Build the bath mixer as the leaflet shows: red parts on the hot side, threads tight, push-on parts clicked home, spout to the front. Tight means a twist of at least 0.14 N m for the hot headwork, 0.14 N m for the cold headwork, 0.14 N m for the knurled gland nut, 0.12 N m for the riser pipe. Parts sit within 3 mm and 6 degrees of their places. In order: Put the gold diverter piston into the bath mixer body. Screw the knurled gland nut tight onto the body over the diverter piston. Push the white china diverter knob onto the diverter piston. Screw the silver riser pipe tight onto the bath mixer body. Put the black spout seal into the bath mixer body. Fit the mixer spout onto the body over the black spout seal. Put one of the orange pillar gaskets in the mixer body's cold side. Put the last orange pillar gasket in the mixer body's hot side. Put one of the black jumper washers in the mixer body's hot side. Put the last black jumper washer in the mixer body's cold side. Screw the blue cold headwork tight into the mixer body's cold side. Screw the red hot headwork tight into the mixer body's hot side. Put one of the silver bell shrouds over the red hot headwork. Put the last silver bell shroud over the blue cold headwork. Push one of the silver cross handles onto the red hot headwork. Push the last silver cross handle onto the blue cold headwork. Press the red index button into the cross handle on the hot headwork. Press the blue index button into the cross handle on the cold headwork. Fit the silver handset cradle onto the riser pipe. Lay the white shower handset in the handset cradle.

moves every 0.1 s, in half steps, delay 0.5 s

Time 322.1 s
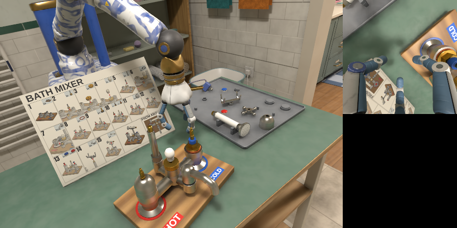C531 R494599395500600500456500410064t500460646i535520647m466520647e432492426

B500553500
B501552500
B501548500
B500544500
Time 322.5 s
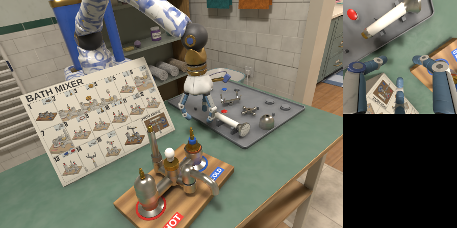C531 R512599407500600500456500410064t500460646i535520647m466520647e449492437

B500541499
B500535500
B500530500
B500523500
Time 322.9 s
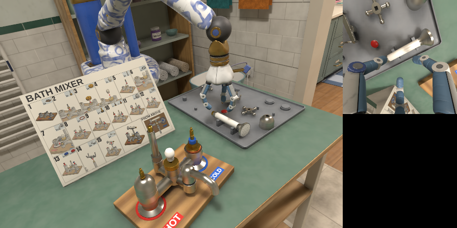C531 R531599420500600500456500410064t500460646i535520647m466520647e468492450

B500517500
B500510500
hold
hold
